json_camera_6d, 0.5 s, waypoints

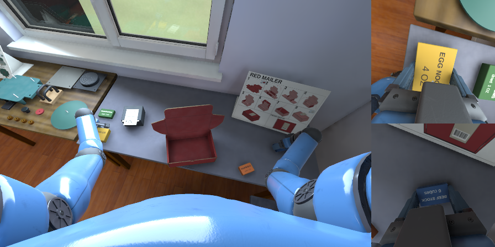R 559 134 907, -3 36 93, 99 -13 8, 73. L -552 64 949, -25 46 85, 16 -85 51, 85. Base. Head -2 59. Camera 867, 0 -51 -86
{"right": {"position": [0.559, 0.134, 0.907], "rotation": [-0.151, -0.925, 0.348, 0.988, -0.131, 0.080], "gripper": 0.073}, "left": {"position": [-0.552, 0.064, 0.949], "rotation": [-0.954, -0.263, -0.143, 0.158, -0.847, 0.507], "gripper": 0.085}, "base": [0.000, 0.000, 0.000], "head": [-0.040, 1.035]}

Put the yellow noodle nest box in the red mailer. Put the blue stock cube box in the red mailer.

{"right": {"position": [0.528, 0.111, 0.868], "rotation": [-0.151, -0.930, 0.335, 0.988, -0.133, 0.076], "gripper": 0.071}, "left": {"position": [-0.523, 0.052, 0.905], "rotation": [-0.939, -0.326, -0.106, 0.233, -0.835, 0.498], "gripper": 0.083}, "base": [0.000, 0.000, 0.000], "head": [-0.040, 1.035]}
